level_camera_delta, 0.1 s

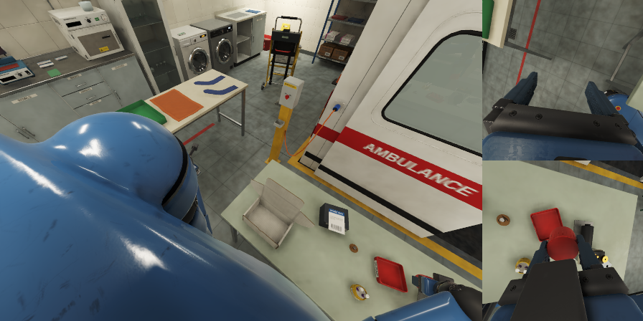R 658 714 -11, 45 88 16, 84 -35 -41, 55. L -261 674 466, -17 86 48, 80 40 -45, 94. Base. Camera 920, 0 80 60, 100 0 0

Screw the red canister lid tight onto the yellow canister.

R501501499500500500490 L501499500500500500500 B494534501
